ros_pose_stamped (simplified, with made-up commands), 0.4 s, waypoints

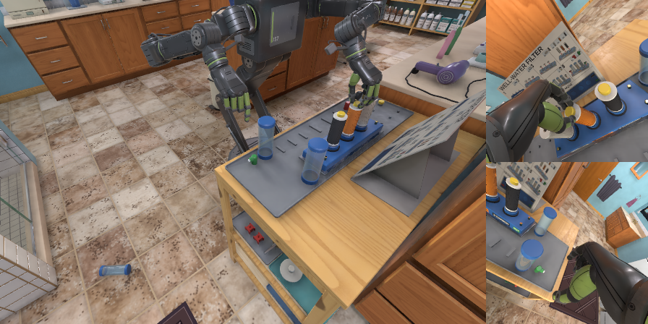R 363 -460 995, 1 1 -100, 100 -1 1, 52, tips 15 1 124, 15 92 126, 6 44 75, -10 40 66, -22 39 60. L 555 -101 975, 3 1 -100, -100 2 -3, 18, tips 15 -29 125, 24 -61 125, 6 -62 126, -10 -43 56, -22 -41 51. Base. Camera 862 -816 1379, -57 42 -70, 62 78 -3
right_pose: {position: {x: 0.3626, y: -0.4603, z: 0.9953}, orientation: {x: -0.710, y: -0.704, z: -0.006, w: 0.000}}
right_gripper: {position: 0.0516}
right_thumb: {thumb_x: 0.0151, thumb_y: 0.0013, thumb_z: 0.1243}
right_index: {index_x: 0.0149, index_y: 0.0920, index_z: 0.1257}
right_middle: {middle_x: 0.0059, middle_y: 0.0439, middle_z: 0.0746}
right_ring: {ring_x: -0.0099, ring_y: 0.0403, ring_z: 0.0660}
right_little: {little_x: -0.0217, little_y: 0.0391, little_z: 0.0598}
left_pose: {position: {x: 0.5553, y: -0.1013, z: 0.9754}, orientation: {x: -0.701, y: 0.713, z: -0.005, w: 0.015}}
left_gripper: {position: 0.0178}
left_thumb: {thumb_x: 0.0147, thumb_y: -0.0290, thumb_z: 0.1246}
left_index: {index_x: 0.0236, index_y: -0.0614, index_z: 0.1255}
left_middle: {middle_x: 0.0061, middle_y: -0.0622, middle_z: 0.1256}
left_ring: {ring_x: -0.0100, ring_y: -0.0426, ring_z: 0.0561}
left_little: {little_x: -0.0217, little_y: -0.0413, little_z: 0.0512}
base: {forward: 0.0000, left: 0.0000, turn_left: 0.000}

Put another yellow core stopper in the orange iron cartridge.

right_pose: {position: {x: 0.3627, y: -0.4604, z: 0.9952}, orientation: {x: -0.710, y: -0.704, z: -0.006, w: 0.000}}
right_gripper: {position: 0.0517}
right_thumb: {thumb_x: 0.0153, thumb_y: 0.0012, thumb_z: 0.1245}
right_middle: {middle_x: 0.0059, middle_y: 0.0438, middle_z: 0.0754}
right_ring: {ring_x: -0.0100, ring_y: 0.0405, ring_z: 0.0653}
right_little: {little_x: -0.0215, little_y: 0.0391, little_z: 0.0599}
left_pose: {position: {x: 0.5556, y: -0.1008, z: 0.9768}, orientation: {x: -0.698, y: 0.716, z: -0.004, w: 0.015}}
left_gripper: {position: 0.0439}
left_thumb: {thumb_x: 0.0147, thumb_y: -0.0135, thumb_z: 0.1248}
left_index: {index_x: 0.0237, index_y: -0.0787, index_z: 0.1255}
left_middle: {middle_x: 0.0061, middle_y: -0.0786, middle_z: 0.1257}
left_ring: {ring_x: -0.0100, ring_y: -0.0426, ring_z: 0.0591}
left_little: {little_x: -0.0217, little_y: -0.0403, little_z: 0.0532}
